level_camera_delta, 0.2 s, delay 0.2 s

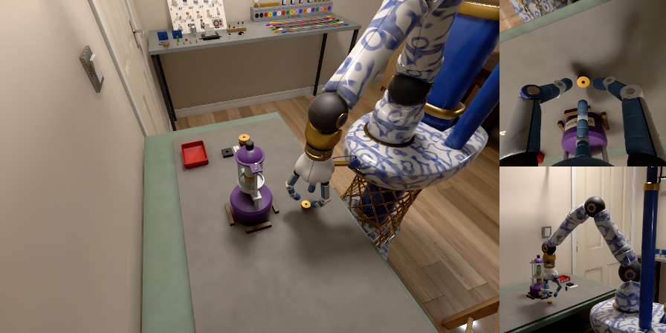R 143 502 400, 0 100 0, -49 0 -87, 38, tips 0 -27 147, 24 13 147, -23 13 147. Base. Camera 567, -2 70 71, 100 2 0

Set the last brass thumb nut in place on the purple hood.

R501504500500496500501t500500500i499500500m500500500 B500500500
